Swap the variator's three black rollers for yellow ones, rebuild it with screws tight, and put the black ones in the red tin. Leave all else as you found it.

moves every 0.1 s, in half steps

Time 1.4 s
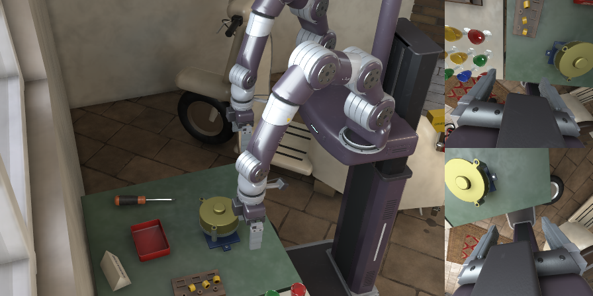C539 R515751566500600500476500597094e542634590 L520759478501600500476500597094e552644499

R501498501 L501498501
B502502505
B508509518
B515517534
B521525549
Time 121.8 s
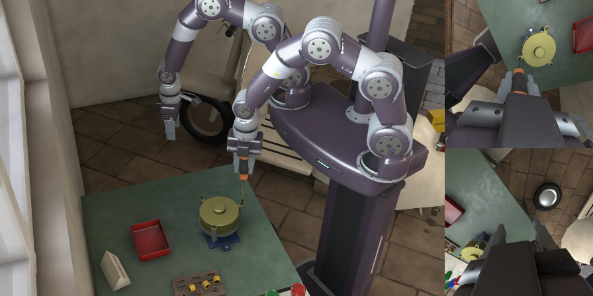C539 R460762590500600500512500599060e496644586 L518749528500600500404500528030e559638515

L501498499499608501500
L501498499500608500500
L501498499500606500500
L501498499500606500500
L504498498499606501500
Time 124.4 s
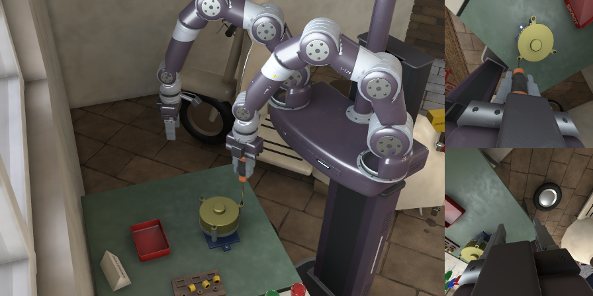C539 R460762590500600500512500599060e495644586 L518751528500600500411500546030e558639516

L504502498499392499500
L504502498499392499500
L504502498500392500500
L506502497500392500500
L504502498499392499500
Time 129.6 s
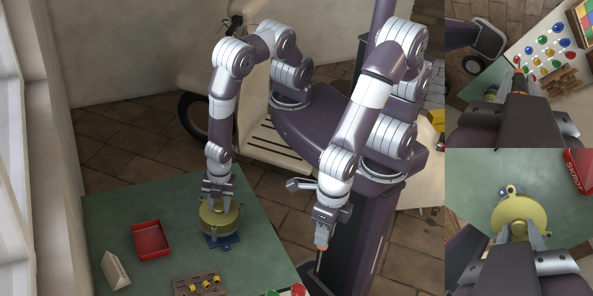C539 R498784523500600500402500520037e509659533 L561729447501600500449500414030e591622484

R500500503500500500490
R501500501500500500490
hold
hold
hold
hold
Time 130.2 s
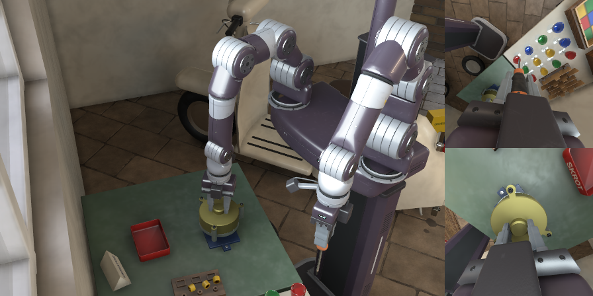C539 R498784523500600500402500520037e509659533 L561729447500600500449500414030e591622484

R500496503
R500492503
R501488501
R501488501
hold
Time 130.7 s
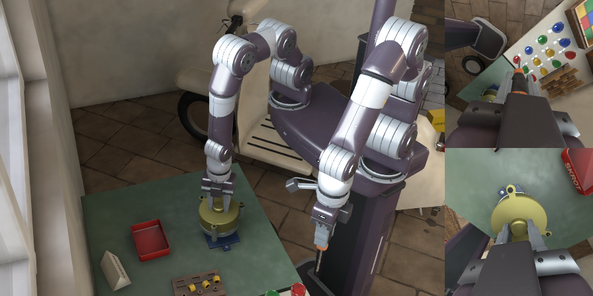C539 R498782523500600500402500520037e509657534 L561729447501600500449500414030e591622484

R501496501
hold
hold
R501472501
R500446506
R498440520
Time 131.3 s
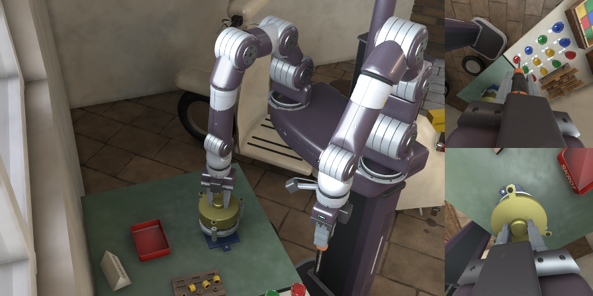C539 R498776523500600500402500520037e511652536 L561729447501600500449500414030e591622484

R494450538
R485470566
R480490591
R478498603
R478498605500500500500
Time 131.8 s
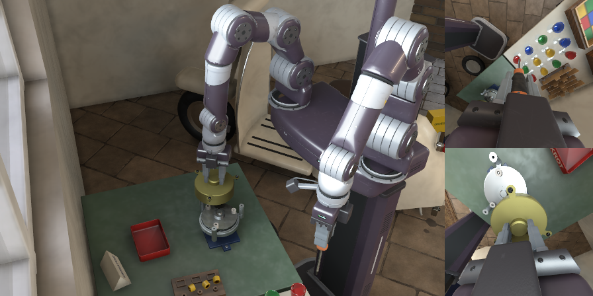C539 R494770542500600500402500520037e507644550 L561729447500600500449500414030e591622484

R479498604
R480504600
R483524588e448522561 Le500502500
R487546570e443544548
R490564540e451564528
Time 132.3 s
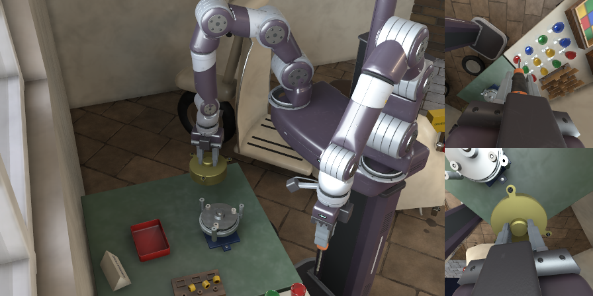C539 R489775567500600500402500520037e495649568 L561729447500600500449500414030e592622484

R495576514e478538509 Le496494496
R500580503e460582496 Le494494495
R503576500
R503558500
R504536501
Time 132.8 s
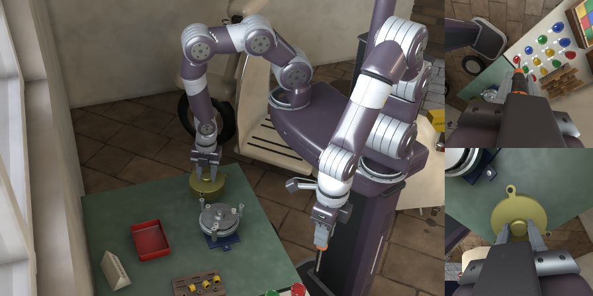C539 R488796569500600500402500520037e485669568 L561729447501600500449500414030e591622483

R503518503
R501512501500500500519
hold
hold
R503500500
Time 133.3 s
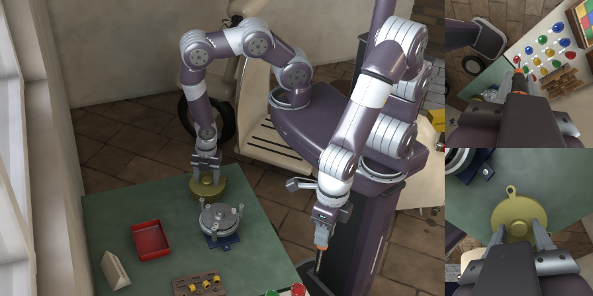C539 R488799569500600500402500520056e484672568 L561729447501600500449500414030e591622483

hold
hold
hold
R501466501
R501430499500500500488
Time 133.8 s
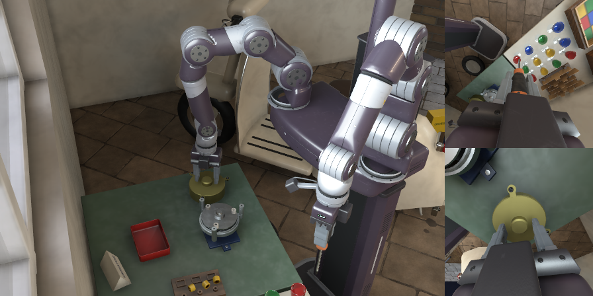C539 R488794569500600500402500520056e485669568 L561729447501600500449500414030e591622484

R504412487
R508412471500498500500
R517442441500494500500
R521476413500492500500
R524492399500492500500
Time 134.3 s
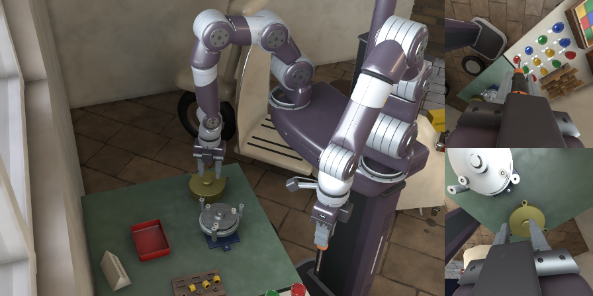C539 R491779553499600500401499515044e495652557 L561729447501600500449500414030e591622484

R524496396500492500500
R525498397499492499500e549504428 Le500502500
R524498399499490499500e552508436
R521496407500492500500
R516494422499494501500
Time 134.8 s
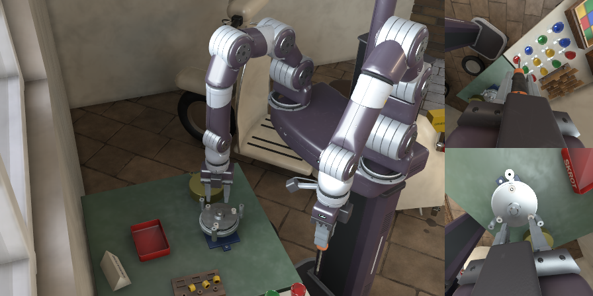C539 R497779527500600501400500508044e507653537 L561729447501600500449500414030e591622484

R510496454
R505498486499498499500
hold
hold
hold
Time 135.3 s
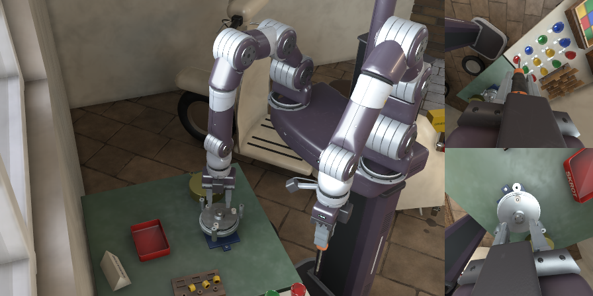C539 R498779523500600500400500507044e509653534 L561729447501600500449500414030e591622484

hold
R501526501
R501552501
R500552500
R501538501
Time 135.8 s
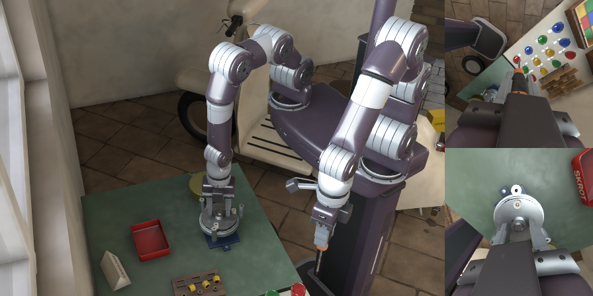C539 R498789522500600500400500507044e507661531 L561729447501600500449500414030e591622484

R502520504
hold
R501498501
R501498501499500501480
hold
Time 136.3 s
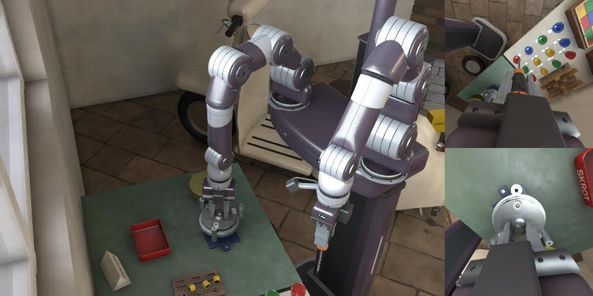C539 R498790523500600499400500507031e506664531 L561729447500600500449500414030e591622484

R501500501500500500500
hold
hold
R501500501500500500490
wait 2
R501486501
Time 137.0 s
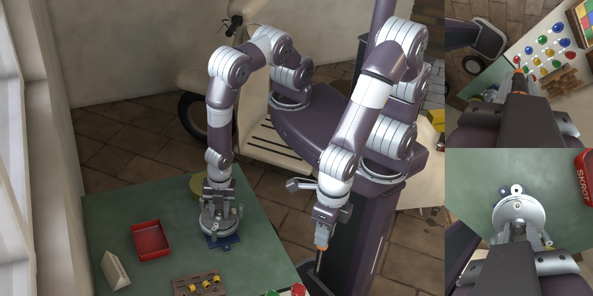C539 R498790523500600500400500507031e506664531 L561729447501600500449500414030e591622484

R501472501
R501456501
R506446497
R530454479
R558470459
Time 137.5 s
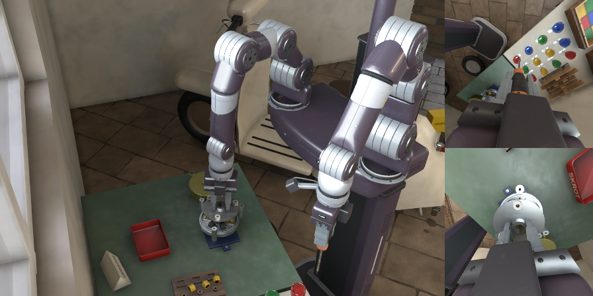C539 R501779521500600500400500507031e512654532 L561729447501600500449500414030e591622484

R575486444
R583496438
R587498437
R586502438
R575524447
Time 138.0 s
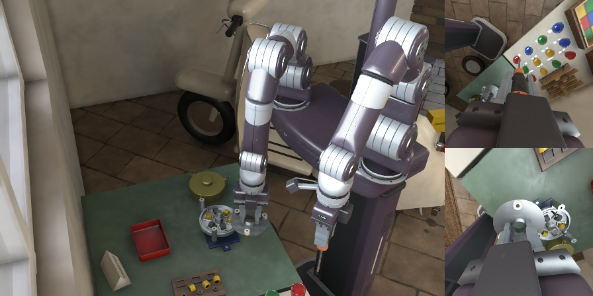C539 R523778504499600500400499507031e530653521 L561729446501600500449500414030e591622484

R558548459
R533568476
R514580491
R504584501
R502580504
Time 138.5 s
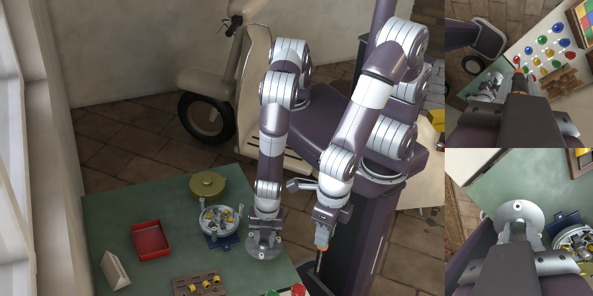C539 R531797497500600500400500507031e535671511 L561729446500600500449500414030e591622484

R500562503
R500540503
R500522503
R500514503500500500513
hold
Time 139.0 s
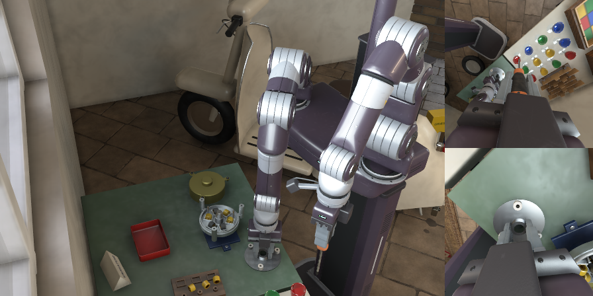C539 R531808497500600500400500507036e535682508 L561729447500600500449500414030e591622484

R500502503
hold
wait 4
R500498503
hold
hold
